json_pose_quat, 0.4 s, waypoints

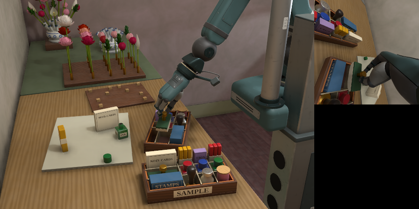R 72 467 129, 35 17 -92, -45 89 -1, 6, tips 16 32 125, 15 63 125, 7 43 69. Base. Camera -868 775 637, 86 -26 -44, -30 -95 -2
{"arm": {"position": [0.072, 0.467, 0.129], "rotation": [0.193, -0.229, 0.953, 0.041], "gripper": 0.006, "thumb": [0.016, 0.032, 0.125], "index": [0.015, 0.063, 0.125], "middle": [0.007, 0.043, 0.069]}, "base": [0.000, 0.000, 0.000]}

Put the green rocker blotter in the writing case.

{"arm": {"position": [0.071, 0.468, 0.118], "rotation": [0.193, -0.227, 0.954, 0.039], "gripper": 0.000, "thumb": [0.016, 0.038, 0.123], "index": [0.016, 0.057, 0.123], "middle": [0.007, 0.044, 0.066]}}
